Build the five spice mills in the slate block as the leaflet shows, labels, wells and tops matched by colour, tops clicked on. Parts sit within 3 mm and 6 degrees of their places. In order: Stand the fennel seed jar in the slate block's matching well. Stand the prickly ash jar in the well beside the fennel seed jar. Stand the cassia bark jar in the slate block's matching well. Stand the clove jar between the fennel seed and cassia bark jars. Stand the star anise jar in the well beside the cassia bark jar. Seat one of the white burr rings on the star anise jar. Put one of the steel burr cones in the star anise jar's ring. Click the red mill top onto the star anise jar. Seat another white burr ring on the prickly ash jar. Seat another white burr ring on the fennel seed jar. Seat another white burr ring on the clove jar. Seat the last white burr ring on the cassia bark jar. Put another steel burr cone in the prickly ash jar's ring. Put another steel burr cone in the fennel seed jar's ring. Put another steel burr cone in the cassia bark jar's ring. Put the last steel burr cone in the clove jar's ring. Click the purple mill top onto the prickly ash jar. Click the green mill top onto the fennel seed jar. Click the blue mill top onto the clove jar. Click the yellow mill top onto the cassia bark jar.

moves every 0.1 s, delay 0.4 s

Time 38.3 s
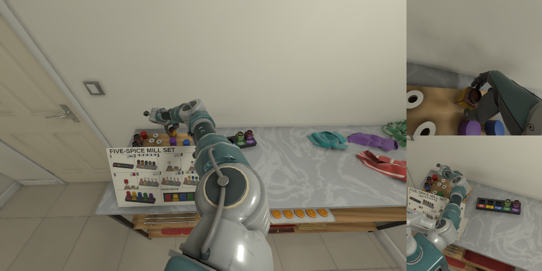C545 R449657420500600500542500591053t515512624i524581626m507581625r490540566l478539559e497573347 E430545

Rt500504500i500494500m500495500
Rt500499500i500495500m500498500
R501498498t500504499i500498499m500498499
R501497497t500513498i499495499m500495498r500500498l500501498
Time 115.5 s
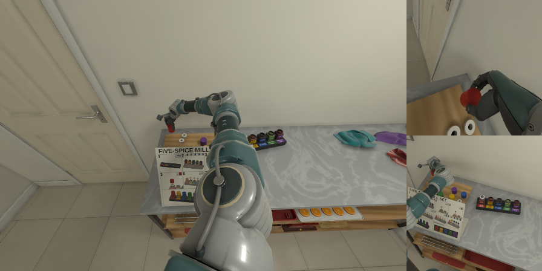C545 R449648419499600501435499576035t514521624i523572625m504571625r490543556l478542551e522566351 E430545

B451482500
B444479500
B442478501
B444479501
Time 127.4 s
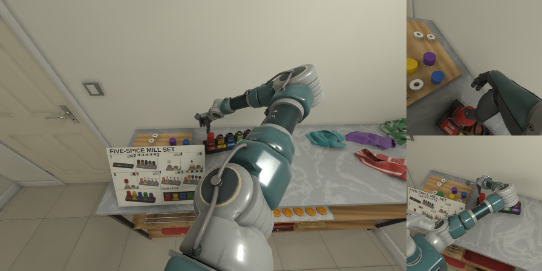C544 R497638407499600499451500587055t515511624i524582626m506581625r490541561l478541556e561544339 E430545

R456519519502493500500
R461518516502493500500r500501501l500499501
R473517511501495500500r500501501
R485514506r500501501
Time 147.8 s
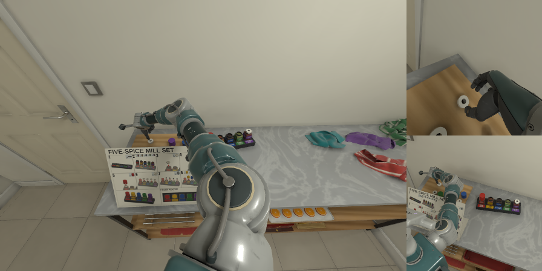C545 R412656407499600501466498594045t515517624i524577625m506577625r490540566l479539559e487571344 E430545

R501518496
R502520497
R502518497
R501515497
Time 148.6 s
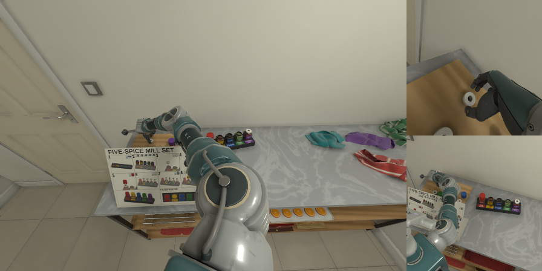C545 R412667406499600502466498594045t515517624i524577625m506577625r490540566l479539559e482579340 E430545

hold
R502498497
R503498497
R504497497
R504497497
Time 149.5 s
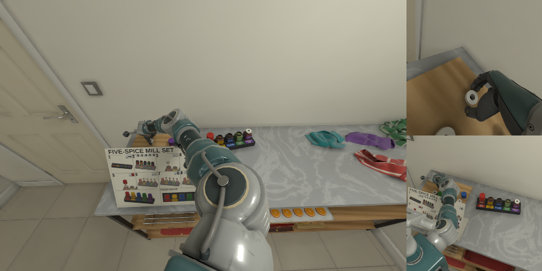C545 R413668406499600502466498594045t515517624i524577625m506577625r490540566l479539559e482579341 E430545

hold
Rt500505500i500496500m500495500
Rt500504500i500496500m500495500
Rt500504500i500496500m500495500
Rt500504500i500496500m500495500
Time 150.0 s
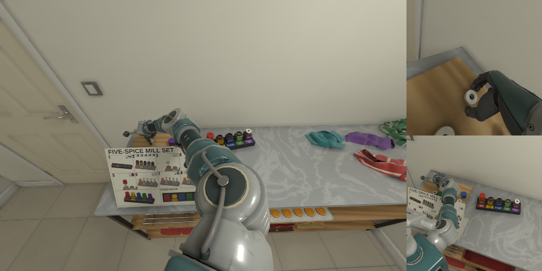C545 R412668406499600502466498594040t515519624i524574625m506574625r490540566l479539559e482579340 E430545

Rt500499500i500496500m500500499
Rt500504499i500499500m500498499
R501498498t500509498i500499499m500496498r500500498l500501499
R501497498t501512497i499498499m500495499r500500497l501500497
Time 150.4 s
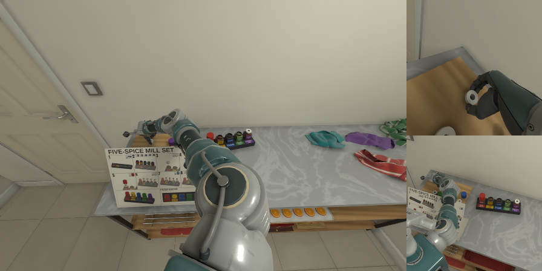C545 R412668406499600502466498594031t515523625i524570625m506569626r490540566l479539559e482579340 E430545

Rt501509498m500496499r500500497l501500497
R502496497i499496500m500495499r500500497l501501497
R502493497t500507499r500500497l501500497
R503484498i500495499r500500497l500500498
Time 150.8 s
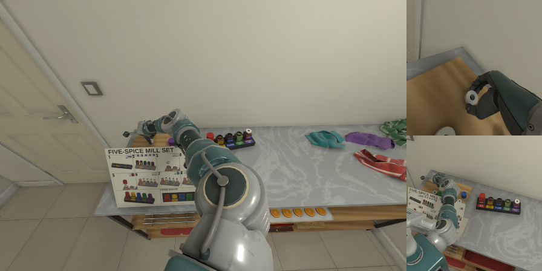C545 R412668406499600502466498594030t515524624i524569625m506568625r490540565l479539559e482579340 E430545

R506475498t500508499r500500497l500500498e511482510
R520471499t500509498r500501497l500501498
R536473499499499499500t500510498i499497499
R548479499r499501498l500501499
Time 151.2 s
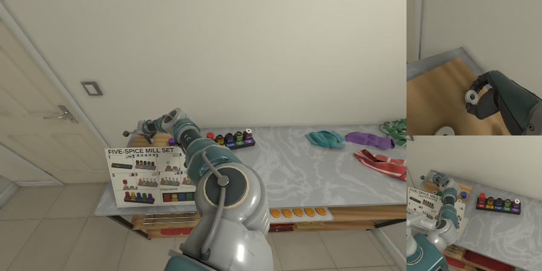C545 R412666406499600502466498594030t516524624i523569626m506568625r490540561l479539555e484577342 E430545

R553483499498499500500t500511498i499496499m500494498l500501499
R555485499r500501499
R554485499498499499500i500495499r500501499l500501499
R553485499497499499500r500501499
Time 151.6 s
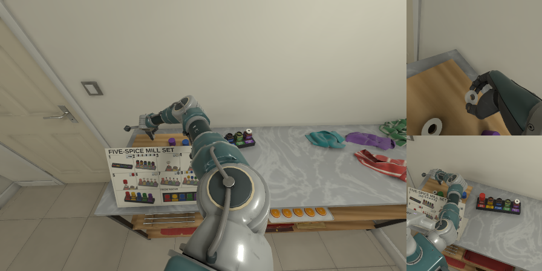C545 R425654407500600501465499594029t515524624i523569625m507568625r490541558l479540552e501566349 E430545

R554485499
R555485499498499499500
R555485499497499499500
R554486500
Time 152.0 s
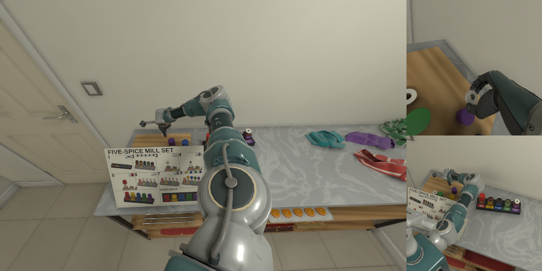C545 R445649407500600499464501593029t515524624i524569625m507568625r490542557l478542551e523561351 E430545

R554487500498499499500e540494485
R554488499497499499500
R554489499
R555491499498499499500e535497481
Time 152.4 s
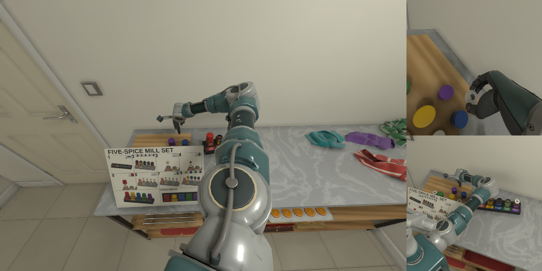C545 R471643408501600496463504593029t515524624i524569625m507568625r490542556l478542551e544557347 E430545

R555492500498499499500e532500480
R555494499497499500500e528499480
R555496499e524496481
R555498500498499499500e521498482
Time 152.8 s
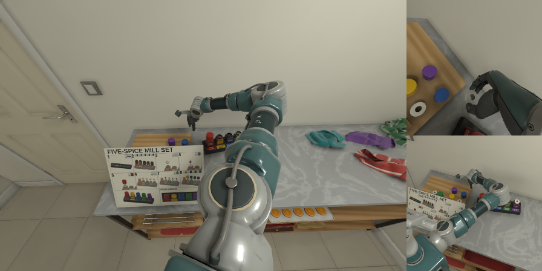C545 R495638409503600493462507592029t515524624i524569625m507568625r490542556l478542551e561554339 E430545

R555499500498499499500e519501482
R554501500e517506484
R554502499498499500500e515509484
R554503499498499499500e512511486
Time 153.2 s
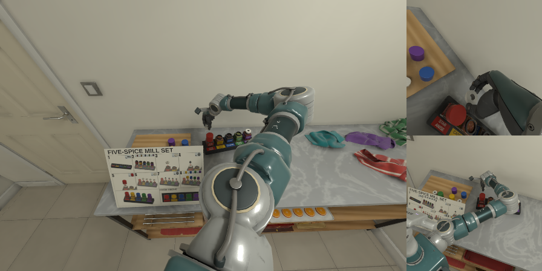C545 R515636409503600491461510592029t515524624i524569625m507568625r490542556l478542551e572553331 E430545

R553504500498499499500e509515489
R549505500498499499500
R543508500
R528512500
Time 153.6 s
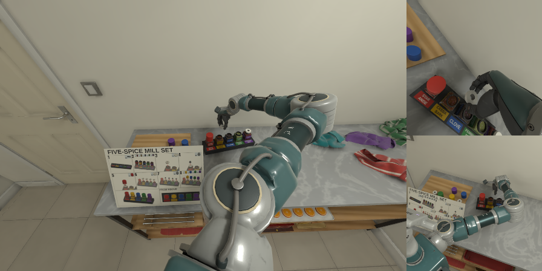C545 R539637410504599488460513591029t515524624i524569625m507568625r490542556l478542551e580556323 E430545

R513515499t501511497r500501499
R502510499
hold
hold
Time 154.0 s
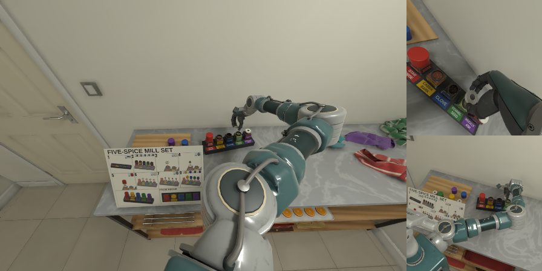C544 R559641411505599486460515590029t515524624i524569625m507568625r490542556l478542551e582562320 E430545

R499499499
hold
hold
R498502498
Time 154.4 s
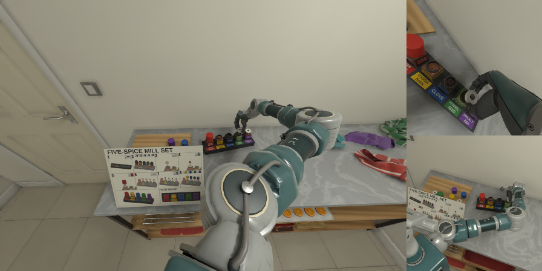C545 R561644411505599486460515590029t516524624i524569625m507568625r490543556l478542551e582563320 E430545

R498505497501500500500
R498507497
R498506498
R498504499
R498503500
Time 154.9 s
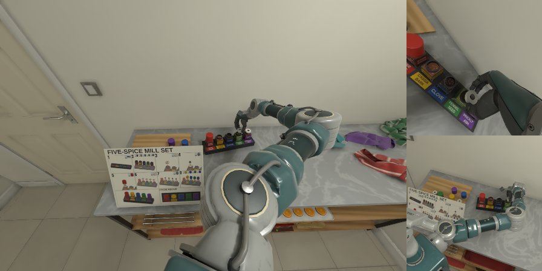C545 R561646411505599486460514590029t516524624i524569625m507568625r490543556l478542551e582564320 E430545

hold
R498500501
R498500501
R497500501
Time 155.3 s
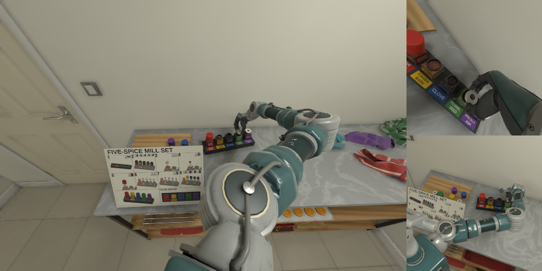C545 R561648411505599487460514590029t516524624i524569625m507568625r490543556l478542551e581565320 E430545

R498501500503500501500
R499502498506500502500
R501502495507500503500
R501502495508500503500
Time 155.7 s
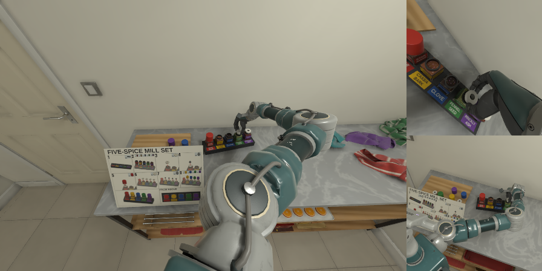C544 R561648411505599487460514590029t516524624i524569625m507568625r490543556l478542551e581566321 E430545

R500503495508500503500
R499503496507500503500
R499501497
hold
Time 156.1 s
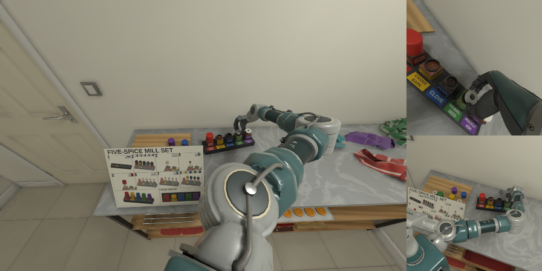C544 R561649411502600495459505591029t516524624i524569625m507568625r490543556l478542551e584568316 E430545

hold
Rt500508499i499496500m500496499
Rt500503500i500499500m500499500
R499499498t500499500i500501500m500501500
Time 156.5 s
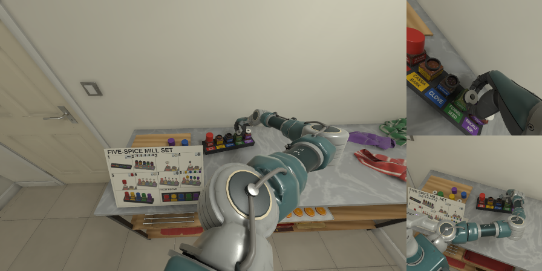C544 R561650410498600503459497591029t516524624i524569625m507568625r490543556l478542551e586571313 E430545

R499497499t500499500m500501500
R499488499t500498500i500502500m500501500
R496478498t500498500i500502500m500502500
R485473495500498499500t500495500i500505500m500506500r500499501l500499501
R472476491499497497500t499496500r500499502
R459484488499496496500r500499505l501498505
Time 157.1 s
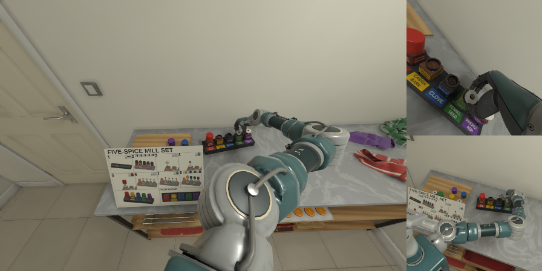C545 R561649410498600502459497591033t516522624i524571625m507570626r490543556l478542551e586569312 E430545

R450493485499494496500r500499504l500499504
R446496484499494496500i499500500r500499506
R446497484498494496500r500499505l501499503
R446497484498494496500r500499504e484492521
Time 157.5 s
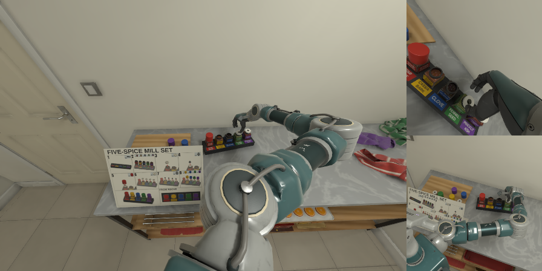C544 R554640408501600502457499590042t515518624i524575625m507575626r490542557l478541552e587558314 E430545

R446497484498494496500l501499503e484500520
R446498484499494495500
R446500484499493495500
R446502484498492496500
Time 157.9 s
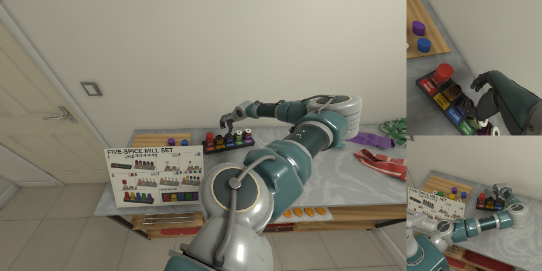C544 R529638400508600500447504585043t515518624i523576625m507576626r490540565l479539557e582550320 E430545

R447505484498492498500
R449510484500492502500e477510521
R451514485501491505500e477511519
R453518486501489507500e476509519
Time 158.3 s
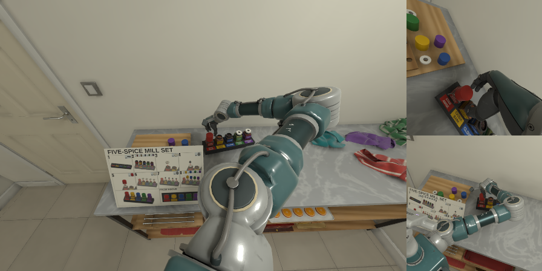C544 R510637395514599499441509580043t515518624i523576625m507576626r490540566l479538559e574550329 E430545

R456523486500489508500
R462522488500489509500
R471520491500490508500
R481518493501494505500
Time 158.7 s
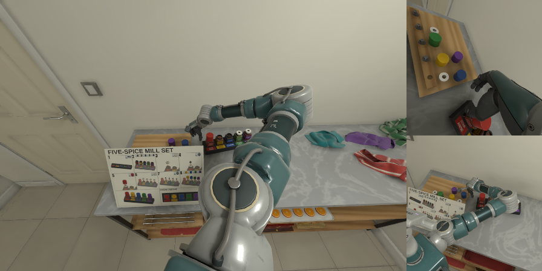C544 R486644387509600501429506570043t515518624i523576625m507576626r490540566l479538559e564554337 E430545

R488515495
R494509497
R498503498
hold
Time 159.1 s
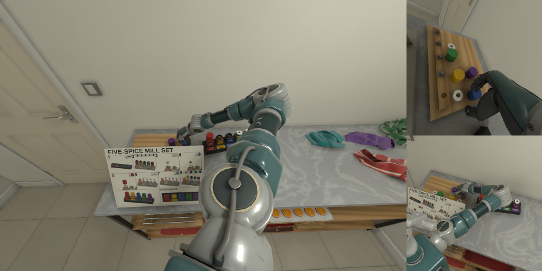C545 R472653384499600501420498560043t515518624i523576625m507576626r490540566l479538559e555556343 E430545

hold
hold
hold
R500500499
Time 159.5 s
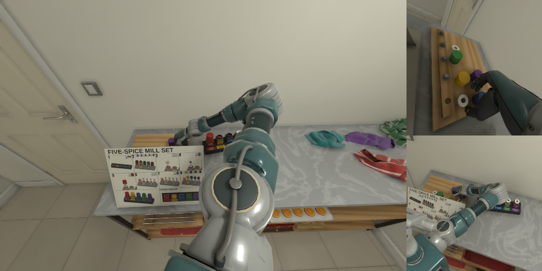C545 R470655383499600501420498559043t515518624i523576625m507576626r490540566l479538559e552557344 E430545

R500501499
hold
R500500498
hold
hold
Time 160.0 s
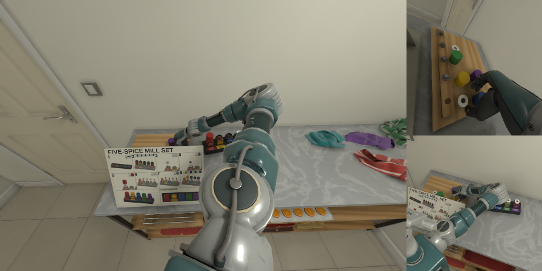C545 R470655383498600501420498560043t515518624i523576625m507576626r490540566l479538559e552557344 E430545

R501508499499500500500
R501516499498500500500
R501521499
R500521498
R500519498
R500516498
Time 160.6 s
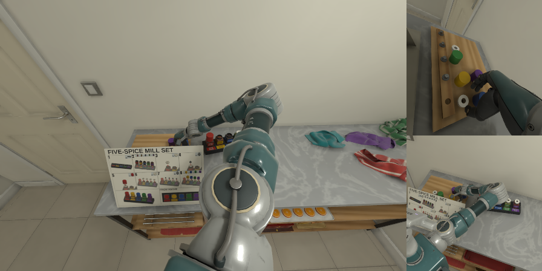C544 R470658384499600500420499560043t515518624i523576625m507576626r490540566l479538559e549557345 E430545

R500509498
hold
hold
hold
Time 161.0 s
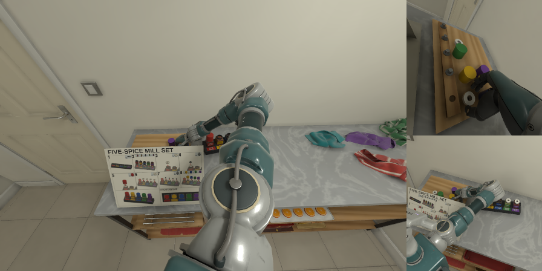C545 R471667383499600499420499559043t515518624i523576625m507576626r490540566l479538559e543559348 E430545

hold
hold
R501499500
hold
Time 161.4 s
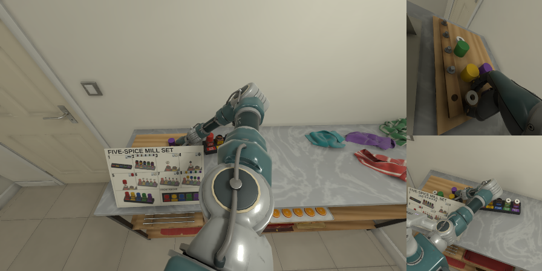C545 R470668383499600499420499559043t515518624i523576625m507576626r490540566l479538559e542559348 E430545

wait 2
Rt500505500i500495500m500494500
hold
Rt500505500i500495500m500494500
Rt500504500i500495500m500494500
Rt500504500i500495500m500494500
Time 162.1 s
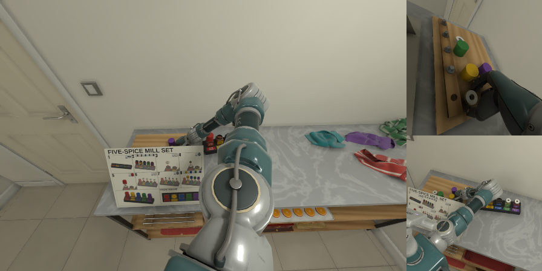C545 R471668383499600499420499559040t515519624i523574625m507574626r490540566l479538559e542559348 E430545

Rt500501500i500499500m500498499
Rt500506498i500499499m499498498l500501500
Rt501511498i500497499m499496498r500501498l500501498
Rt501513497i499495499m500494498r500500497
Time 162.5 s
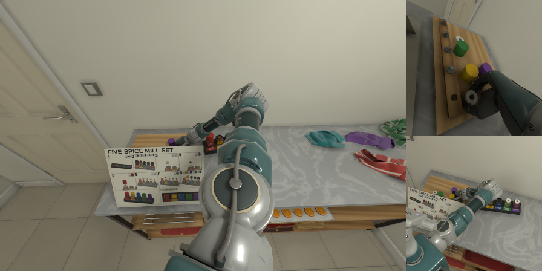C545 R471668383499600499420499559031t515522625i524568626m507568626r490540566l479538559e542559348 E430545

R500498498i499494499l501500497
R500497498m500493498r500500497
R501496498r500500497l500500498
R501494499r500500497l500500498
